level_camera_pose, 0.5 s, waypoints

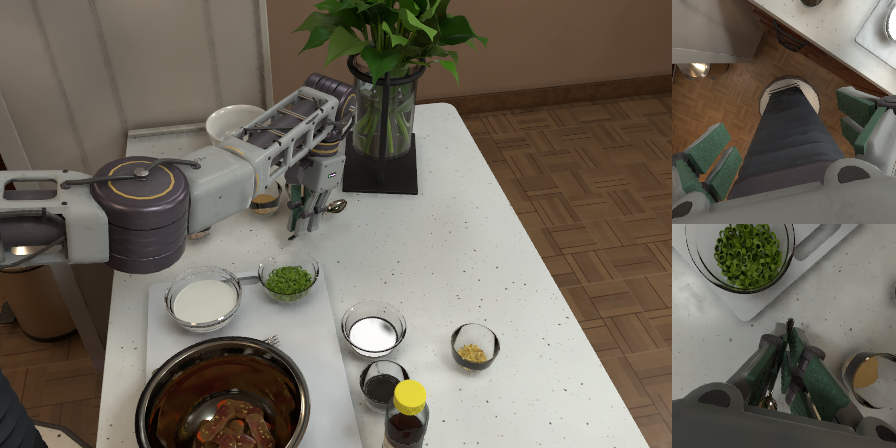R -53 792 836, -18 97 -17, -69 0 73, 6. L -557 504 826, 0 100 0, 83 0 -56, 112. Camera 851, 0 69 72, 100 0 0
R487698459482597483431500573006 L361626456500600500583500444112

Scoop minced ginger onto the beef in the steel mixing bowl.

R495686443489594468414507551000 L361626457500600500583500444112
